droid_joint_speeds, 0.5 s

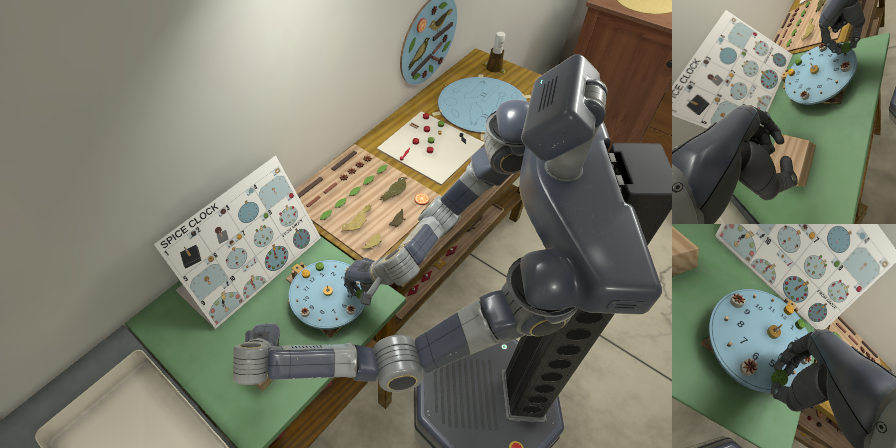R joints -6 30 -54 94 -15 -111 84, 434 -8 77, 0 0 -100, 84 -55 1, 16, tips 15 30 124, 24 61 125, 6 63 125, -10 43 56, -22 42 50. L joints 15 63 -4 41 42 -103 -84, 616 220 157, 0 0 -100, -14 99 0, 9, tips 17 -30 106, 18 -64 108, 7 -44 74, -10 -40 66, -21 -39 60. Torso joints 607. Base. Camera 353 738 1296, 11 -62 -77, -99 -9 -7

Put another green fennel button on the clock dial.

[0.03, -0.02, 0.00, -0.04, -0.01, 0.07, 0.00, 0.98, 0.000, 0.000, 0.000, 0.000, 0.000, 0.000, 0.000, 0.000, 0.000, 0.000, 0.000, 0.000, 0.000, 0.000, 0.000, 0.00, 0.00, 0.00, 0.00, 0.00, 0.00, 0.00, 0.90, 0.000, 0.000, 0.000, 0.000, 0.000, 0.000, 0.000, 0.000, 0.000, 0.000, 0.000, 0.000, 0.000, 0.000, 0.000, 0.000, 0.000, 0.000, 0.000]
